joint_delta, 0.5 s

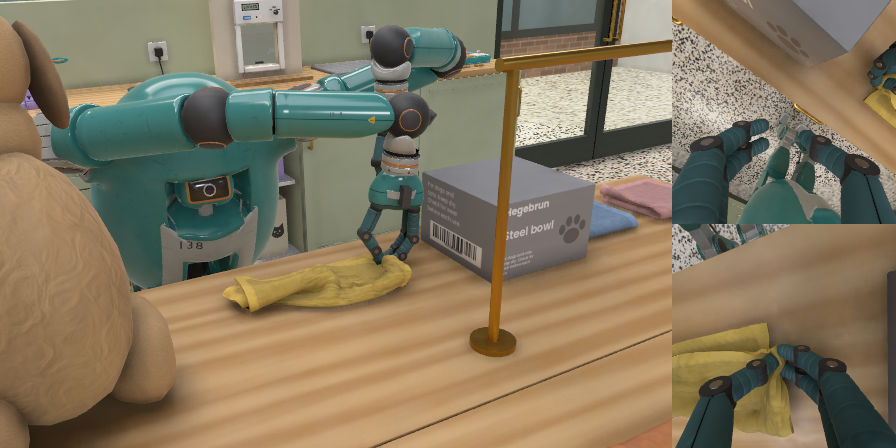R joints 140 -4 -93 36 117 -94 -11, 470 204 17, -3 -12 -99, 20 97 -13, 0, tips 0 -14 144, 12 0 146, -12 1 145. L joints 124 109 -67 137 -59 98 2, 325 298 101, -1 0 -100, 54 -84 -1, 32, tips 0 25 146, 12 -24 146, -12 -24 146. Torso joints 363. Camera 1281 -290 463, -83 41 -38, 45 89 -3

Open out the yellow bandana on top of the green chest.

R515501516461498467471501t500524488i500480488m500483490 Lt500499500i500500500m500501500
